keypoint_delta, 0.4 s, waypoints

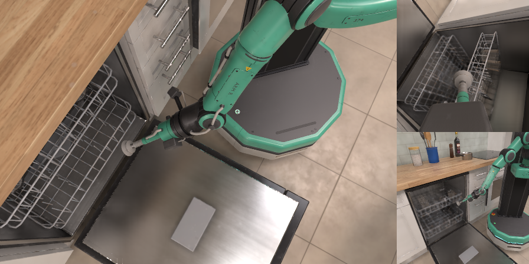R -191 888 214, -81 55 -18, -53 -83 -18, 40. Camera 984, 0 96 28, 100 0 0

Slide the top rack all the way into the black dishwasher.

done
